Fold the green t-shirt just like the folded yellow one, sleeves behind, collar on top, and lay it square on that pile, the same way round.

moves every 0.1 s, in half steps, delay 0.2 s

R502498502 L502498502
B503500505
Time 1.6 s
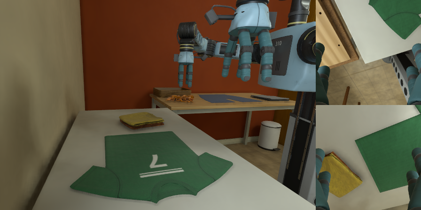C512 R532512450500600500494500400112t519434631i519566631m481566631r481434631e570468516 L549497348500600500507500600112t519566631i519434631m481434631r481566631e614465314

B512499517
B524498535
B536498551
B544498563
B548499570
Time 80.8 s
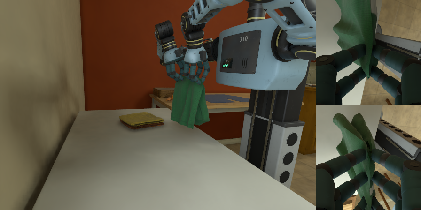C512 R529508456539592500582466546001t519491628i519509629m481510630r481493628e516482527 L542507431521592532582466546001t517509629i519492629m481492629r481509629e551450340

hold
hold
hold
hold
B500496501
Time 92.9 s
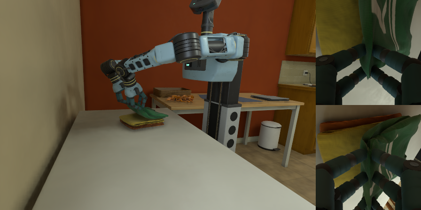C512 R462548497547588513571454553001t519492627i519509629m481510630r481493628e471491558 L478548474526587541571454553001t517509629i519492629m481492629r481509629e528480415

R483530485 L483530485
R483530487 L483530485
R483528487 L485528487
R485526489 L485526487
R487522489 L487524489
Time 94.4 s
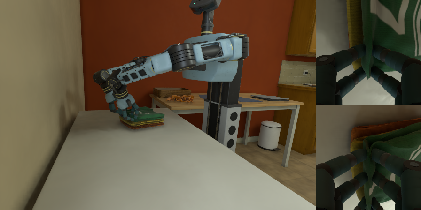C512 R454560491546588513572455553001t519491628i519509629m481510630r481493628e473495545 L471560469526588541572454553001t517509629i519492629m481492629r481509629e525487422

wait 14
Rt499517491i500470480m500468479r500528481 L502498498t501478487i500531478m500531478r500467478
R500498500t499514493i500474484m500472483r500524485 L500498498t501490495i500516491m500516491r500483491
R498496498t499509497i500481490m500479489r500517491 L498496496t501504500i500497500m500497500r500502500
R496494496t500497501i500498498m500496497r500500499 L496494496t501510502i500489502m500489502r500510502
R496494496t500490503i500509502m500508501r500488503 L496492496t501512502i500486502m500486502r500513502
R496492494t500489503i500512502m500510501r500486503 L496492496t501511502i500487502m500487502r500512502
R496492496t500486502i500516502m500515501r500483502 L496492496t500507500r500508501
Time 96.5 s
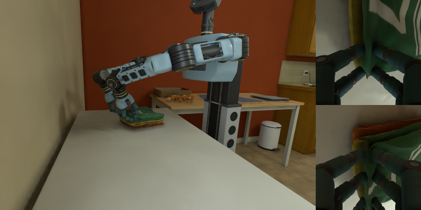C512 R453559491546588513572455553007t519487629i519510629m481511630r481490629e474494543 L470559468526588541571454553017t518517631i519484630m481484630r481515630e525487423

R496492496498500500500t500493501i500509501m500509501r500491501 L496492494498500502500t500505500i500494500m500494500r500506500
R496492496498500502500t500495500i500507500m500507500r500493500 L496492494
R496492494t500496500i500505500m500505500r500496500 L496492494498500504500t500504500i500496500m500496500r500505500
R494490494498500504500 L496492494498500504500
R494488492496500504500t500496500i500505500m500504500r500496500 L494488492496500504500t500504500i500496500m500496500r500504500
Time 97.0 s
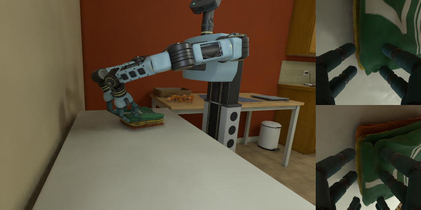C512 R451558490546588512572456553034t519475631i519525631m481525631r481475631e474494542 L468558467525588540572455553035t519526631i519475631m481475631r481525631e525486423

R492482494496500506500i500503500m500503500 L494484492496500504500r500503500
R494478494494500506500t500496500i500505500m500505500r500495500 L494478492496500506500t500504500i500495500m500495500r500505500
R496468498494500508500e491480518 L498470494494500508500
R498460500490500510500t500495500i500505500m500505500r500495500 L502460494491500512500t500505500i500495500m500495500r500505500
R498448508489500515500r500496500 L508446496489500515500i500496500m500496500r500504500
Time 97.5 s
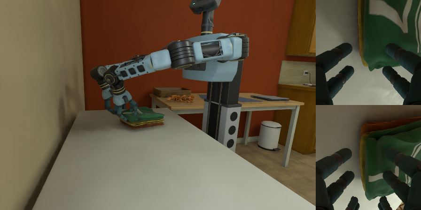C512 R449555488542590510573460555045t519469631i519531631m481531631r481470631e473492543 L466555465521590538573460555045t519531631i519470631m481470631r481531631e525483422

R503438516487500517500t500495500i500505500m500505500r500494500 L516436495487500517500t500505500i500494500m500494500r500505500e518438459
R505426524485500521500t500496500r500496500 L524426497485500519500i500496500m500496500r500504500
R507420530483500521500t500495500i500506500m500506500r500495500 L532420494483500521500t500505500i500494500m500494500r500506500
R508416534483500523500r500496500 L538418496483500523500i500496500m500496500
R510418538483500523500t500495500i500506500m500506500r500494500 L542418496483500523500t500505500i500495500m500495500r500506500
